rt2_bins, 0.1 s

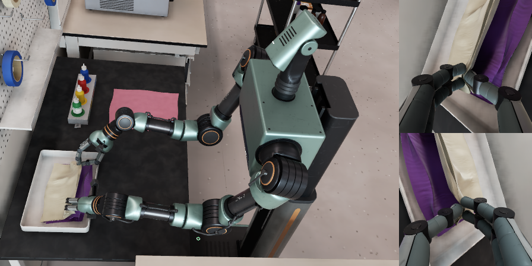R 669 -98 65, 66 34 -67, 75 -25 61, 0, tips 0 -13 144, 12 1 145, -12 2 146. L 668 90 61, 66 -38 -65, -75 -29 -59, 0, tips 0 7 144, 12 -7 146, -12 -8 145. Base. Camera 431 844 1288, -13 -67 -73, -99 4 14

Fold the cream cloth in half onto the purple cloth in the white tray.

0 128 128 128 128 128 128 255 128 128 128 128 129 128 128 129 128 128 128 128 128 128 128 255 128 130 129 128 127 129 128 127 129 128 128 128
